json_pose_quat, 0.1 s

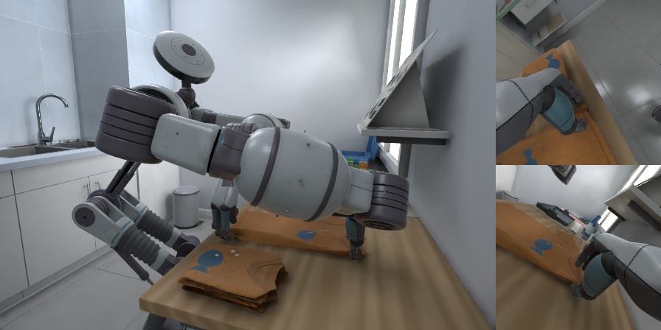R 695 -514 39, 11 33 -94, 27 90 35, 45, tips 22 26 153, 30 91 154, 6 91 154. L 376 -419 40, 9 30 -95, 27 91 31, 45, tips 21 -25 153, 30 -90 155, 6 -90 154. Base. Camera 430 -1160 358, 0 98 -19, 100 1 1
{"right": {"position": [0.695, -0.514, 0.039], "rotation": [0.030, 0.145, 0.974, 0.174], "gripper": 0.045, "thumb": [0.022, 0.026, 0.153], "index": [0.030, 0.091, 0.154], "middle": [0.006, 0.091, 0.154]}, "left": {"position": [0.376, -0.419, 0.040], "rotation": [0.022, 0.143, 0.977, 0.155], "gripper": 0.045, "thumb": [0.021, -0.025, 0.153], "index": [0.030, -0.090, 0.155], "middle": [0.006, -0.090, 0.154]}, "base": [0.000, 0.000, 0.000]}

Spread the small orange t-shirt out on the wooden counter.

{"right": {"position": [0.695, -0.516, 0.042], "rotation": [0.029, 0.145, 0.976, 0.161], "thumb": [0.022, 0.026, 0.154]}, "left": {"position": [0.377, -0.421, 0.041], "rotation": [0.018, 0.143, 0.980, 0.139], "middle": [0.005, -0.091, 0.154]}}
